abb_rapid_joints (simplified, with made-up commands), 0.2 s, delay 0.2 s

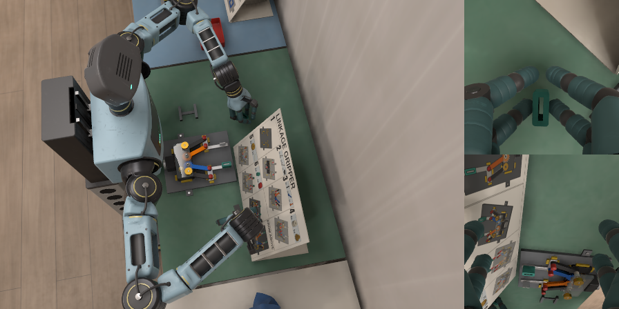R joints 70 100 -66 130 -70 86 21, 322 -322 146, -4 26 -97, -99 -17 0, 103, tips 19 -60 131, 19 59 131, -19 60 131, -19 -60 131. L joints 74 49 -86 125 -115 68 -61, 426 66 66, 27 -32 -91, -76 -65 0, 5, tips 19 11 130, 19 -10 130, -19 -15 131, -19 14 131. Torso joints 661. Base. Camera 275 -578 1371, 5 36 -93, 98 -18 -2
T_ROB_R: MoveAbsJ [70.4,99.8,-65.7,129.9,-70.2,86.0,20.8], v10, fine, tool0;
T_ROB_R: g_MoveTo 103.0;
T_ROB_R: Set_thumb [18.6,-59.8,131.2];
T_ROB_R: Set_index [18.6,59.4,130.8];
T_ROB_R: Set_middle [-18.6,59.6,130.6];
T_ROB_R: Set_ring [-18.6,-59.6,131.3];
T_ROB_L: MoveAbsJ [74.0,49.0,-86.0,125.4,-115.2,67.6,-61.1], v10, fine, tool0;
T_ROB_L: g_MoveTo 5.2;
T_ROB_L: Set_thumb [18.7,11.2,130.3];
T_ROB_L: Set_index [18.6,-10.2,129.8];
T_ROB_L: Set_middle [-18.6,-14.8,131.3];
T_ROB_L: Set_ring [-18.6,13.9,130.9];
Set_torso [661.4];
Set_base [0.0,0.0,0.0];

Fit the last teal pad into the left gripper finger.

T_ROB_R: g_MoveTo 103.4;
T_ROB_R: Set_thumb [18.5,-59.7,131.3];
T_ROB_R: Set_index [18.6,60.3,131.0];
T_ROB_R: Set_middle [-18.6,60.5,130.8];
T_ROB_R: Set_ring [-18.6,-59.5,131.4];
T_ROB_L: MoveAbsJ [71.1,20.9,-88.5,131.2,-132.0,102.2,7.8], v600, fine, tool0;
T_ROB_L: g_MoveTo 5.0;
T_ROB_L: Set_thumb [18.7,10.9,130.1];
T_ROB_L: Set_middle [-18.6,-9.8,129.9];
T_ROB_L: Set_ring [-18.6,8.8,129.3];
Set_base [0.1,0.0,0.0];
